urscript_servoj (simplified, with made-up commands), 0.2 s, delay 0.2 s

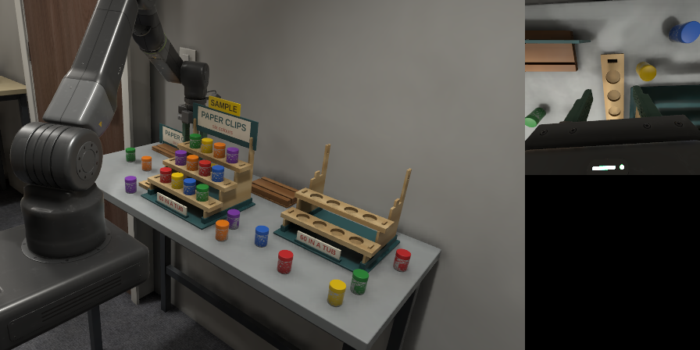R joints -30 51 71 0 59 26, 599 234 921, 0 0 -100, 7 -100 0, 64. Torso joints 486. Base. Camera -256 -732 1358, 73 57 -38, 64 -76 9
servoj([-0.5201, 0.8872, 1.2326, -0.0007, 1.0251, 0.4530])
rq_move(106)
set_torso([0.486])
set_base([0.000, 0.000, 0.0000])

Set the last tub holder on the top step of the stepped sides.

servoj([-0.5218, 0.9187, 1.2515, -0.0010, 0.9674, 0.4985])
